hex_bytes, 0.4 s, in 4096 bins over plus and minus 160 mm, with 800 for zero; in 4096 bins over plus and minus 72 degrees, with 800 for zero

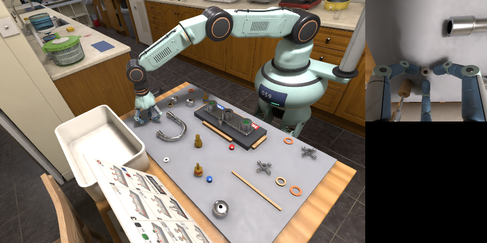R -224 591 704, 0 100 0, 15 0 -99, 31, tips 0 -24 133, 20 12 133, -20 12 133. Base. Camera 1472, -8 66 75, 99 12 0

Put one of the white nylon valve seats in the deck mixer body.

80580184C800800800C80800800800800800800800800800800800800
